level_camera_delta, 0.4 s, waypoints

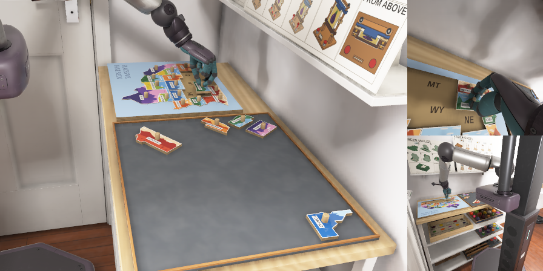R 27 463 1162, 5 100 -1, 99 -5 -14, 3, tips 15 37 124, 23 54 126, 6 56 125, -10 43 56, -22 41 51. Base. Camera 511, 3 49 87, 100 -6 0

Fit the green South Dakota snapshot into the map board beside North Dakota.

R500502501500500500497t501509497i499495498m500495498r500500500l500500500 B500500500
